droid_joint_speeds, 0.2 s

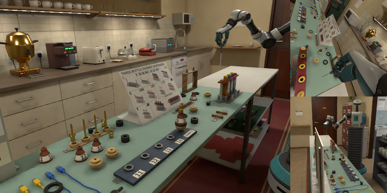R joints 32 39 99 32 -90 13, 539 -448 352, 4 -1 -100, 98 -17 4, 5, tips 15 35 124, 24 55 126, 5 55 125, -10 43 56, -22 42 51. Torso joints 459. Base. Camera 1616 796 459, -35 -89 -29, -93 37 -3

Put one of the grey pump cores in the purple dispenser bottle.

[-0.05, -0.03, 0.15, 0.00, -0.08, 0.05, 1.00, 0.000, 0.000, 0.000, 0.000, 0.000, 0.000, 0.000, 0.000, 0.000, 0.000, 0.000, 0.000, 0.000, 0.000, 0.000, 0.000, 0.000, 0.000, 0.00]
